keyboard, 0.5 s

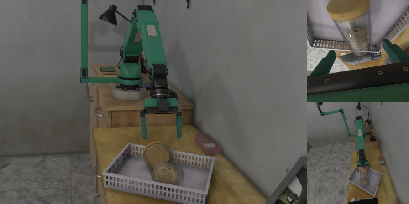R 54 423 1044, 11 89 -44, 97 0 24, 110. Camera 1314, 2 28 96, 100 -6 0

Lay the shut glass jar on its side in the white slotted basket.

> a1 r17 w3
